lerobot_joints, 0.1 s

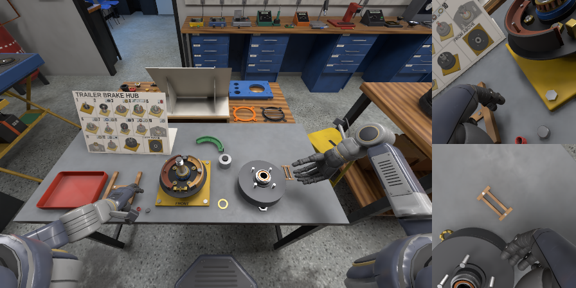R joints 76 57 -72 85 82 -100 91, 430 -299 151, -5 90 -43, 8 -43 -90, 64, tips 15 8 124, 21 86 126, 4 86 125, -12 86 122, -28 89 109. L joints 99 78 -137 121 11 -36 66, 333 310 45, 0 0 -100, -100 1 0, 96, tips 15 12 123, 24 -106 124, 6 -106 125, -10 -40 66, -22 -39 59. Torso joints 670. Base. Head 0 50. Camera 109 0 677, 64 0 -77, 0 -100 0
{"right_j1.pos": 75.6, "right_j2.pos": 56.8, "right_j3.pos": -72.4, "right_j4.pos": 84.9, "right_j5.pos": 82.3, "right_j6.pos": -99.7, "right_j7.pos": 90.5, "right_grip.pos": 66, "right_thumb_x.pos": 15.0, "right_thumb_y.pos": 7.7, "right_thumb_z.pos": 124.3, "right_index_x.pos": 21.0, "right_index_y.pos": 86.2, "right_index_z.pos": 125.6, "right_middle_x.pos": 4.2, "right_middle_y.pos": 86.4, "right_middle_z.pos": 124.9, "right_ring_x.pos": -12.1, "right_ring_y.pos": 86.3, "right_ring_z.pos": 121.7, "right_little_x.pos": -28.0, "right_little_y.pos": 89.3, "right_little_z.pos": 109.2, "left_j1.pos": 99.2, "left_j2.pos": 78.2, "left_j3.pos": -136.9, "left_j4.pos": 121.1, "left_j5.pos": 11.2, "left_j6.pos": -35.6, "left_j7.pos": 65.5, "left_grip.pos": 100, "left_thumb_x.pos": 15.2, "left_thumb_y.pos": 12.3, "left_thumb_z.pos": 122.9, "left_index_x.pos": 24.0, "left_index_y.pos": -105.9, "left_index_z.pos": 124.1, "left_middle_x.pos": 5.8, "left_middle_y.pos": -105.8, "left_middle_z.pos": 125.3, "left_ring_x.pos": -9.8, "left_ring_y.pos": -40.4, "left_ring_z.pos": 66.2, "left_little_x.pos": -21.5, "left_little_y.pos": -39.2, "left_little_z.pos": 59.4, "t1.pos": 670.2, "forward.pos": 0.0, "left.pos": 0.0, "turn_left.pos": 0.0, "pan.pos": 0.0, "tilt.pos": 49.9}

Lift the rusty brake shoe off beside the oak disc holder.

{"right_j1.pos": 75.6, "right_j2.pos": 56.8, "right_j3.pos": -72.4, "right_j4.pos": 84.9, "right_j5.pos": 82.3, "right_j6.pos": -99.7, "right_j7.pos": 90.5, "right_grip.pos": 67, "right_thumb_x.pos": 15.3, "right_thumb_y.pos": 7.8, "right_thumb_z.pos": 124.3, "right_index_x.pos": 21.0, "right_index_y.pos": 86.2, "right_index_z.pos": 125.6, "right_middle_x.pos": 4.2, "right_middle_y.pos": 86.8, "right_middle_z.pos": 124.9, "right_ring_x.pos": -11.9, "right_ring_y.pos": 86.3, "right_ring_z.pos": 121.7, "right_little_x.pos": -27.9, "right_little_y.pos": 89.3, "right_little_z.pos": 109.2, "left_j1.pos": 99.2, "left_j2.pos": 78.1, "left_j3.pos": -135.6, "left_j4.pos": 122.2, "left_j5.pos": 12.4, "left_j6.pos": -37.7, "left_j7.pos": 66.5, "left_grip.pos": 94, "left_thumb_x.pos": 15.2, "left_thumb_y.pos": 1.3, "left_thumb_z.pos": 123.9, "left_index_x.pos": 24.0, "left_index_y.pos": -95.9, "left_index_z.pos": 125.1, "left_middle_x.pos": 6.8, "left_middle_y.pos": -99.8, "left_middle_z.pos": 125.3, "left_ring_x.pos": -9.8, "left_ring_y.pos": -40.4, "left_ring_z.pos": 66.4, "left_little_x.pos": -21.4, "left_little_y.pos": -39.2, "left_little_z.pos": 59.5, "t1.pos": 670.2, "forward.pos": 0.0, "left.pos": -0.1, "turn_left.pos": 0.0, "pan.pos": 0.0, "tilt.pos": 49.9}
